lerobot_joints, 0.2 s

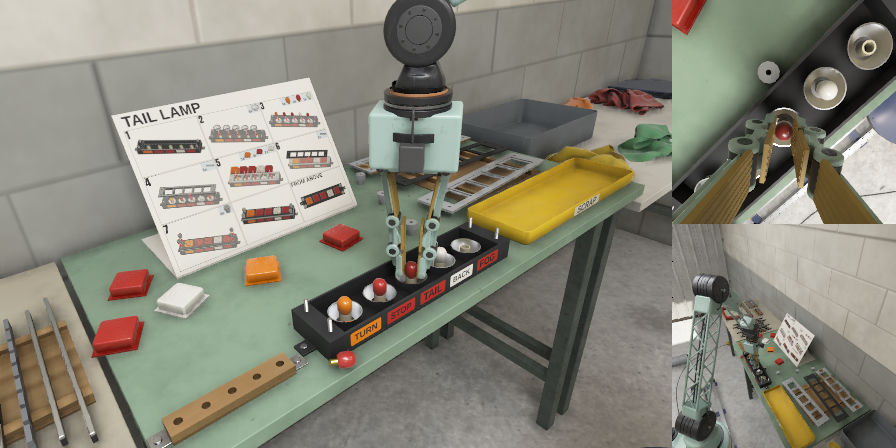R joints 0 25 124 0 31 -86, 626 -1 53, 1 0 -100, -100 6 -1, 20. Torso joints 26. Base. Camera 606 619 444, 19 -86 -46, -98 -19 -5
{"j1.pos": 0.1, "j2.pos": 24.8, "j3.pos": 124.3, "j4.pos": 0.1, "j5.pos": 30.6, "j6.pos": -86.5, "grip.pos": 11, "t1.pos": 25.5, "forward.pos": 0.0, "left.pos": 0.0, "turn_left.pos": 0.0}

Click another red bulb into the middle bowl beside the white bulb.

{"j1.pos": 0.1, "j2.pos": 25.6, "j3.pos": 124.5, "j4.pos": 0.1, "j5.pos": 29.6, "j6.pos": -86.5, "grip.pos": 6, "t1.pos": 25.2, "forward.pos": 0.0, "left.pos": 0.1, "turn_left.pos": 0.0}
